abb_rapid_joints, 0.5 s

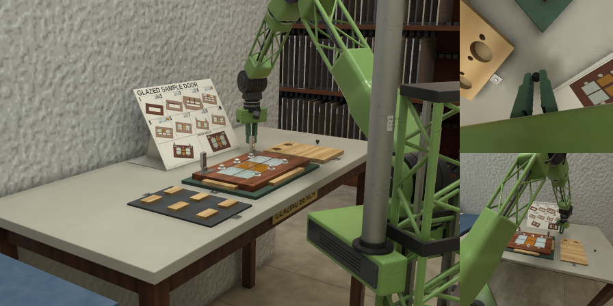R joints -6 41 101 0 38 2, 867 83 19, 0 0 -100, -6 100 0, 13. Torso joints 558. Base. Camera -965 892 497, 90 -35 -25, -37 -93 0
MoveAbsJ [-5.9,41.3,100.5,-0.1,38.1,2.4], vmax, fine, tool0;
g_MoveTo 13.2;
Set_torso [557.9];
Set_base [0.0,0.0,0.0];

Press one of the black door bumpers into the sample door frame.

MoveAbsJ [-4.4,33.8,116.1,-0.1,30.2,0.9], vmax, fine, tool0;
g_MoveTo 6.0;
Set_base [0.0,0.2,0.0];
